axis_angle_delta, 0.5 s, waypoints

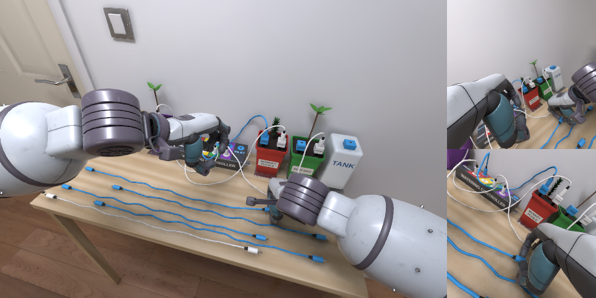R 732 -93 15, -1 0 -100, 100 7 -1, 0, tips 24 44 132, 30 70 134, 9 53 89. L 690 75 232, 20 -32 -93, -92 27 -29, 12, tips 24 -35 133, 26 -81 135, 8 -54 93. Base. Camera 334 -27 578, 74 18 -65, 25 -97 2

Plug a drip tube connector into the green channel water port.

right position: -1.3 2.6 5.6; rotation: 0.57 0.80 0.17 25.6; gripper: 0.0; thumb: 0.3 1.5 -0.7; index: 0.0 -1.5 -0.8; middle: 0.0 0.0 -0.7
left position: 0.0 -4.4 -0.4; rotation: -0.83 0.56 -0.09 12.7; gripper: 1.3; thumb: 0.0 0.0 0.0; index: 0.0 0.0 0.0; middle: -0.1 0.0 0.0
base: 0.0 0.0 0.0
